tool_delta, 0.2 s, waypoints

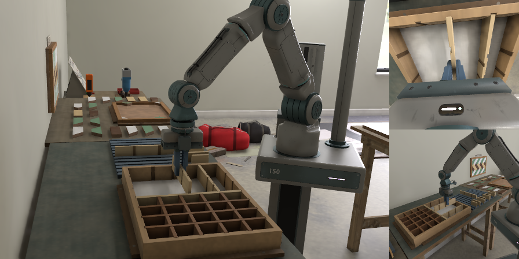R -21 435 1142, -1 100 0, 97 1 25, 8. Base. Camera 502, 1 26 96, 100 -5 0

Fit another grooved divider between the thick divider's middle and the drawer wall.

R500500513500500500492 B500500500
